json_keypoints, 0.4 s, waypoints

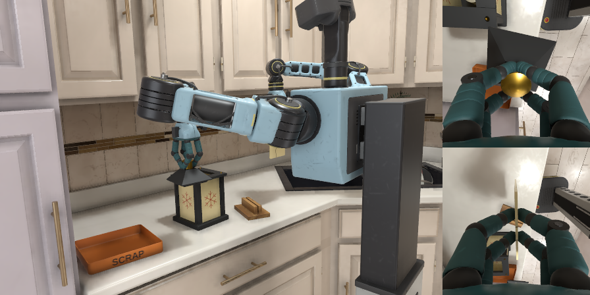R 410 -255 330, -2 0 -100, -100 6 2, 0, tips 19 -6 130, 19 7 130, -19 7 130, -19 -6 130. L 439 201 249, 0 0 -100, -100 4 0, 0, tips 19 6 127, 19 -6 128, -19 -6 128, -19 4 128. Base. Camera -369 916 483, 67 -72 -17, -74 -67 -4
{"right": {"points": [412.8, -255.8, 449.9, 420.4, -256.0, 329.7, 400.5, -254.9, 330.1], "thumb": [18.6, -6.0, 130.4], "index": [18.6, 6.5, 130.1], "middle": [-18.6, 6.8, 130.3], "ring": [-18.6, -5.6, 130.0]}, "left": {"points": [439.0, 201.1, 369.5, 428.8, 201.0, 249.5, 448.8, 200.1, 249.5], "thumb": [19.0, 6.0, 127.3], "index": [18.6, -6.0, 128.2], "middle": [-18.6, -6.2, 127.7], "ring": [-18.6, 4.4, 128.4]}, "base": [0.0, 0.0, 0.000]}

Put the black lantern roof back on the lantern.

{"right": {"points": [413.9, -257.1, 449.2, 421.4, -257.0, 329.0, 401.4, -255.9, 329.4], "thumb": [18.5, 13.4, 119.9], "index": [18.6, -26.5, 106.0], "middle": [-18.6, -28.1, 103.3], "ring": [-18.6, 25.6, 106.1]}, "left": {"points": [509.5, 102.3, 384.3, 499.3, 102.2, 264.3, 519.3, 103.2, 264.3], "thumb": [18.2, -6.3, 120.8], "index": [18.6, 20.2, 110.7], "middle": [-18.6, 18.2, 111.3], "ring": [-18.6, -25.5, 106.5]}, "base": [0.1, 0.0, 0.000]}
